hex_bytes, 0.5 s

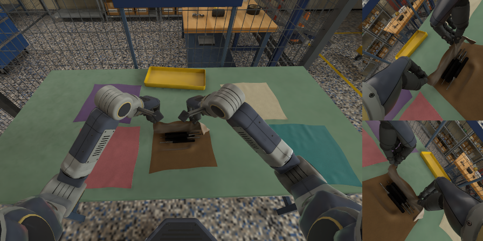R 47 487 381, -1 100 3, -42 -3 91, 0, tips 15 40 125, 21 50 126, 2 47 125, -13 47 122, -28 49 109. L -103 488 382, 2 100 3, -39 4 -92, 0, tips 17 -43 124, 21 -53 126, 6 -42 123, -13 -47 122, -28 -49 109. Base. Head 0 52. Camera 1453, 0 79 61, 100 0 0

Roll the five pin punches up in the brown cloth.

87B68B7DA7CF80F7D6FEF8008008008008008008008008008008008008008008008C89827C28227F57FCFFF800800800800800800800800800800800800800800800800800800800800
